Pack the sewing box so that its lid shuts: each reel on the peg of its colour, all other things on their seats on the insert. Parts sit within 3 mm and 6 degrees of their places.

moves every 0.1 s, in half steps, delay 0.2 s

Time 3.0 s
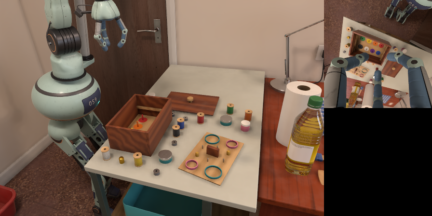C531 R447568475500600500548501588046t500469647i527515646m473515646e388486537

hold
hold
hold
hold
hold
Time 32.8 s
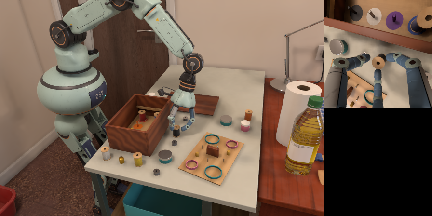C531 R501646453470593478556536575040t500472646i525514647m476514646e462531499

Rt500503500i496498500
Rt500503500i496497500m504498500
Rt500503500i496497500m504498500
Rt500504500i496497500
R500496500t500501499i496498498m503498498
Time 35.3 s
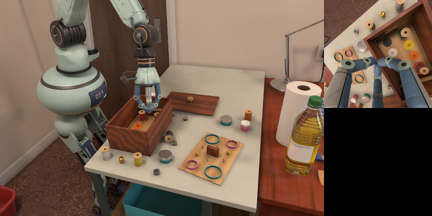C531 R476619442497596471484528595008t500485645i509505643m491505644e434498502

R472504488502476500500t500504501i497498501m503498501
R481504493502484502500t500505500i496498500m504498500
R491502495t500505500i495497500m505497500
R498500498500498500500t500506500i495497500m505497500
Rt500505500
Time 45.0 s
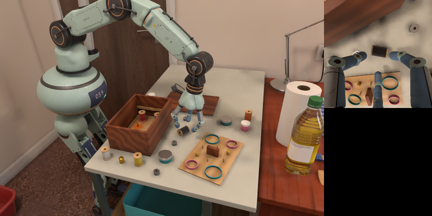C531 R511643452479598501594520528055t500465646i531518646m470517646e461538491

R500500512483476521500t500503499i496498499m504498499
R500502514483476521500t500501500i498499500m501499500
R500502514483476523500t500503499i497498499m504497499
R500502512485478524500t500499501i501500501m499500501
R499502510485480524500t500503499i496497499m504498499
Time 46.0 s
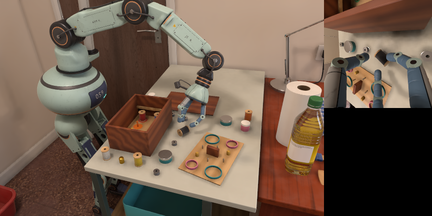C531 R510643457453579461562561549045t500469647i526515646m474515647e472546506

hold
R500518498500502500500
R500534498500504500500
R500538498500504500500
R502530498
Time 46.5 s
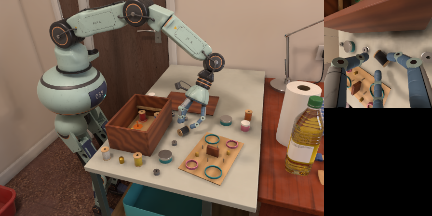C531 R510645457452579462562561549046t500469647i526515647m473515647e472548507

R500526500
R500522500500500500500
R500514500
hold
R498506500i500503501
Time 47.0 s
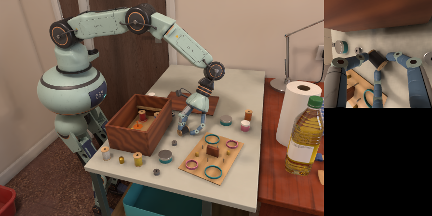C531 R511652457451579462562562548045t500469647i527514646m474514646e474555506

Ri496500501m504500501
hold
Ri495500501m504500501
Ri495499500m505499500
Ri495499500m505499500
Ri495499500m505499500
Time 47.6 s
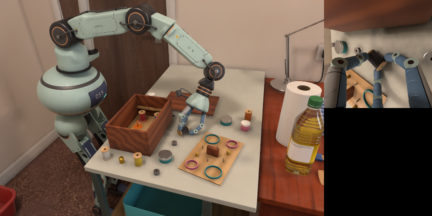C531 R511652457451579462562562548040t500468647i523511647m477512646e474555506

Rt500503499i497500499m502500499
Rt500507498i493497497m506498497
Rt500509497i490496495m509496496
Rt500510497i489495495m510495496
Ri489495495m511495495
Rt500510497i488494495m512495495
hold
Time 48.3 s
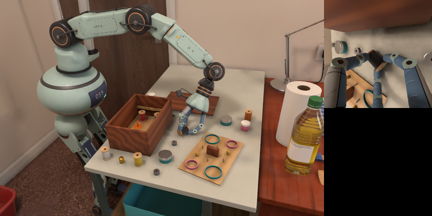C531 R510652457451579462562562548034t500470646i520510646m480510646e474556506

hold
R498496498507500491500
R495488497512500484500
R495482495515502480500
R495480495519502477500t500506499i486496495m513495495
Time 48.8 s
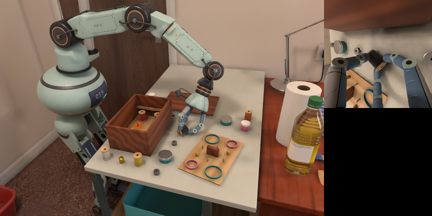C531 R510652457453580463563560549033t500471646i520509646m480510646e473554505

R495478495519500475500t500504499i486497494
R493478493519500475500i486497494m514496494
R493478495519500477500i486498494m514497494
R495480495517500477500m514498494
R495484495514500482500
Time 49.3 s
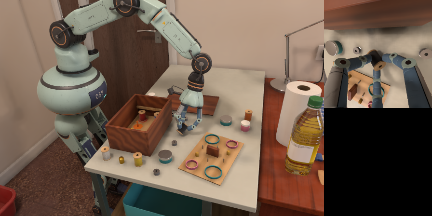C531 R509647456473594479574535557028t500476645i519508646m480508646e466537501

R497488496510500488500i486499495m514499495
R498494498507502493500t500501500
R500498500i486499495m514498495
R500500500500500500500t500502499m511497495
Ri489498495
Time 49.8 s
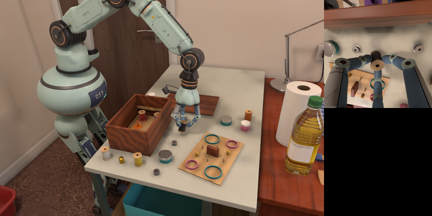C531 R509644455485598489578519559025t500476645i516509645m483510645e460529497

R500500500502500500500
R504502499507500493500i490497495
R508504501512500484500
R510504501517500475500
R512504500518500473500
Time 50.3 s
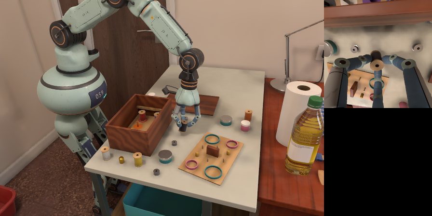C531 R509644455488599492579514560025t500476645i516509645m484509645e460529496

R510502499515500480500m510497496
R508502499512500484500
R504510499
R502518500
R500518500
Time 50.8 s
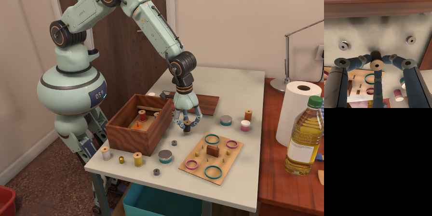C531 R512645456507600505579492561025t500476645i516509645m483509645e456527492

R500512500
hold
hold
Rt500502500i492498497m508498497
Rt500501500i497499499m503499499
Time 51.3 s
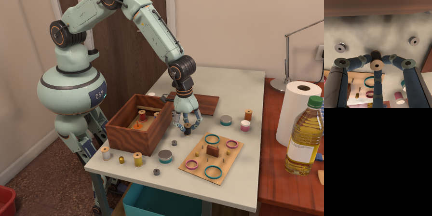C531 R513648456507600505579491561025t500476645i516509644m483509645e456529491

R500496500t500499500i501501500m499501500
R500472500498498502500t500497500i502502500m498501500
R500446502497496505500t500500499i500500499m500500499
R501448504491490509500t500498500i501501500m499501500
R503464504484482516500t500497501i507504501m494504501
R504486501483480521500i508505502m492505502
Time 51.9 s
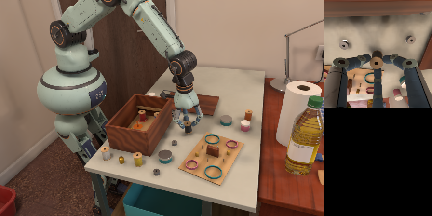C531 R513644456506600505579493561029t500474645i517510645m482510645e455526493

R502500502483480523500t500497501i508504501
R500508502483480525500t500498501i505503501
R502508502483480525500m498501501
R502508502485480522500
R502506502487482520500m499501500
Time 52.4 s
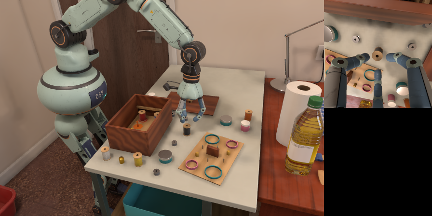C531 R512638456487599488565517574043t500470646i525515646m475515646e459527498

R500504502490486518500
R500504502494492513500
R500504500497496507500
R500502500
hold
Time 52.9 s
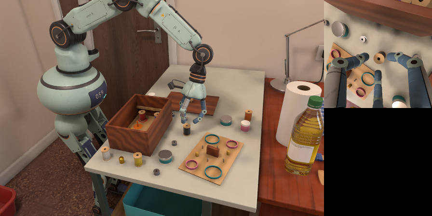C531 R512640456473593476550535579045t500469647i527515646m474515647e465533502

hold
hold
hold
R498500500
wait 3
R497520496
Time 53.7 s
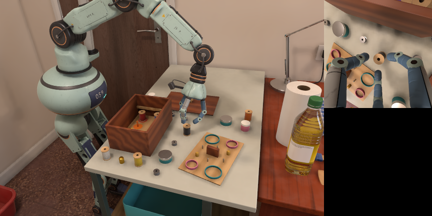C531 R512640456472593475549536579045t500469647i527515646m473516647e465533502

R497536492t500505500i496498500m504497500
R497540494
R500530498t500505500
R500518500t500505500i496498500m504498500
R500506500t500505500i497498500m504498500
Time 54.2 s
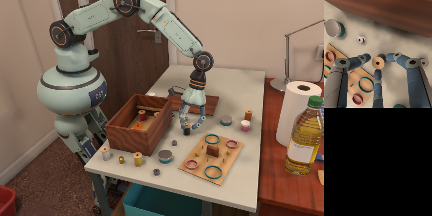C531 R512647455472593475549536579038t500474647i524514646m476513647e466537501

R500502500t500505500i497498500m504498500
Rt500505500i496498500m504498500
Rt500505500i496498500m504498500
Rt500502499i498499499m503498499
R500496500t500505497i493496497m507496496
R500468500t500509495i489493494m512493493
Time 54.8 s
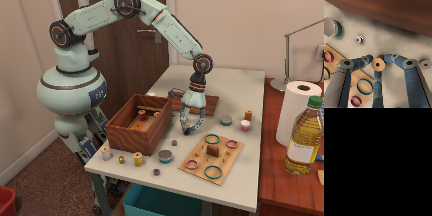C531 R512648455472593475549536579028t500480647i520512647m481511647e467539501

R498434498500498500500i488493494m512493494
R485408494500490500500
R470404490500482498500m511494495
R458416486502474498500
R447440483504466497500
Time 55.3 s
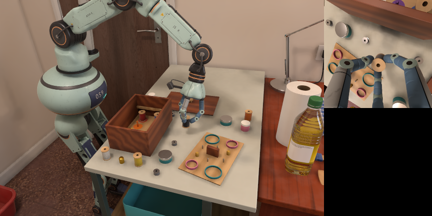C531 R510636454473593474546536581025t500481646i519511646m482510646e463530502

R442462478504464499500
R440476478504464499500
R443484480504464499500
R441482480504462497500
R441484480504464497500
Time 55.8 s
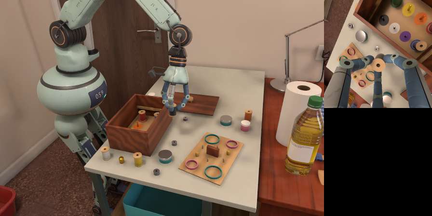C531 R497621449484594470521533592025t500482646i519511646m482510646e449510503

R440484478504464499500
R442486478504464499500
R442488478504462499500m512495495
R443494480504464501500
R447502481502468502500
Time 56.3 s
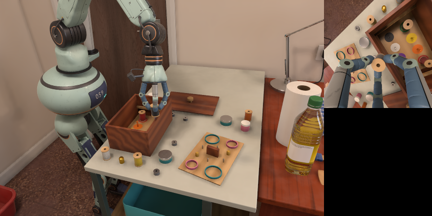C531 R482618444495595470491529595025t500482646i519511646m482510646e435499503

R462514485502476500500
R476522489502484500500
R489516495500492500500
R496506499
hold
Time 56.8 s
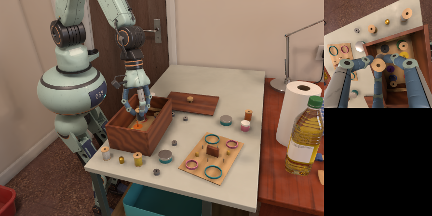C531 R469619440504596473463526589025t500482646i519511646m482511646e428496500

hold
R500508500501506504500
R502516500499512506500
R502526498497514505500
R502534498497512505500
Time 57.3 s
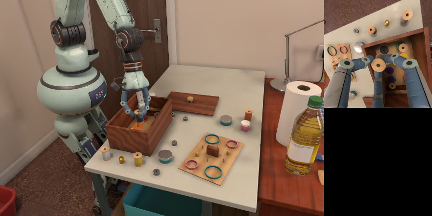C531 R468620439504596473463526589025t500482646i519511646m482511646e429496500

R500554500
R500568500
R500566500500502500500
R500550500
R498536502
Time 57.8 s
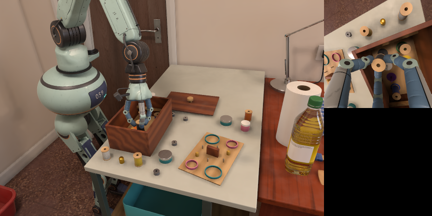C531 R468633439497596471470526592025t500482646i519511646m482511646e436504495

R500528502
R500516500
Rt500507497i487496495m510497496
R500504498
hold
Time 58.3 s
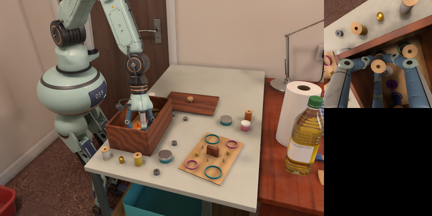C531 R468641439497596471471527592024t500481646i520510646m483510645e439509491

R500500498i488493494
R500510498
R500520500
R500522500
R498518498t500505498i491495496m509497497
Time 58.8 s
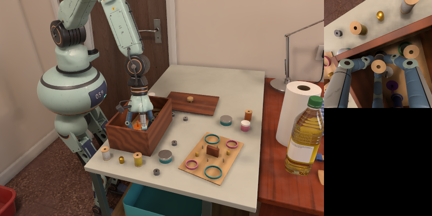C531 R468643439497596471471527592025t500482646i519511645m482510645e440510491

R498512500t500502499i497499499m503499499
Rt500499500i501501500m499501500
Rt500499500i502501500m498502500
Rm499501500
Ri501501500
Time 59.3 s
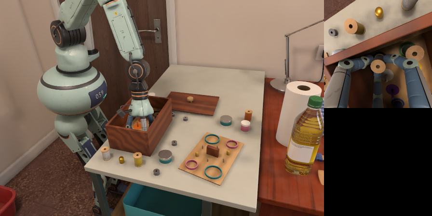C531 R468647439497596471471527592026t500480646i519511645m481510646e441513489

R500494500t500499499m499501500
R500468500t500498499i499500500
R500438500
R500414498t500497500i500500501
R499404494502502502500t500492501i505503501m495503501
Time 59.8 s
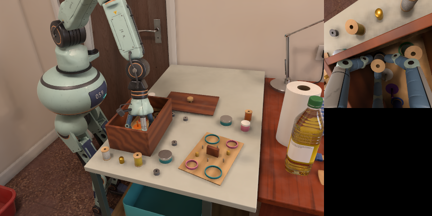C531 R468645439497596471471527592030t500478646i521512645m479512646e440511490

R499408480507512503500i506503501
R497422466513520504500t500494501m495503501
R496450458515524508500i503501500
R496474454516526510500
R497494454516528510500
